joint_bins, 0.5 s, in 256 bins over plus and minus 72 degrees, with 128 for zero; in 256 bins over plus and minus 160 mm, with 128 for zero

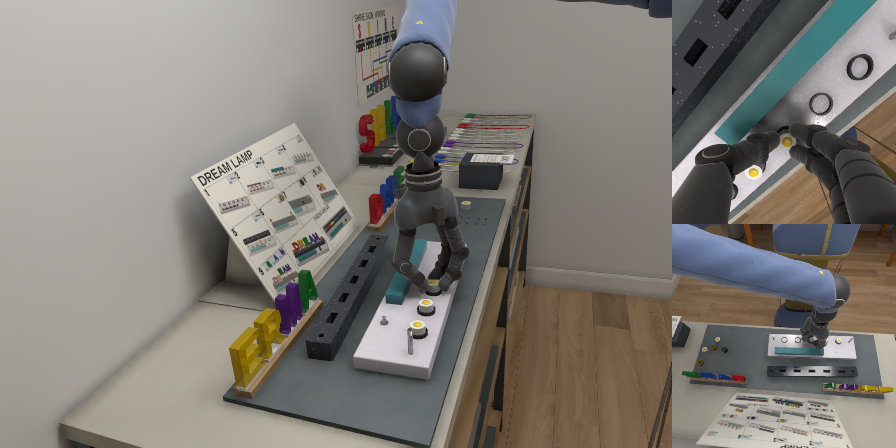R joints 101 17 -114 120 -67 1 -32, 563 20 921, -4 -1 -100, -73 -68 4, 10, tips 0 -16 176, 15 15 177, -15 18 177. Torso joints 752. Base. Camera 372 836 1392, 37 -84 -39, -92 -37 -9

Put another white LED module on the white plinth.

128 128 128 128 128 128 128 26 128 110 136 128 141 132 128 145 134 128 128 128 128
